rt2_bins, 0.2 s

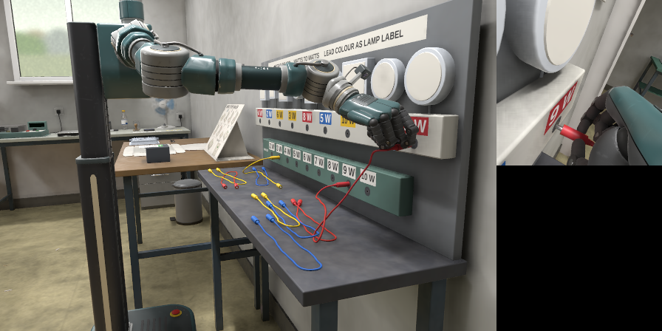R 565 -669 982, 42 -18 -89, 17 -95 27, 1, tips 17 35 106, 18 57 108, 7 46 62, -10 44 56, -23 42 51. Base. Camera 125 -1269 1085, 22 96 -18, 97 -23 -3

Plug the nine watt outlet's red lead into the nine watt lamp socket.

0 129 129 130 128 128 128 254 128 129 128 128 127 127 128 128 129 128 128 128 128 128 128 128 128 128
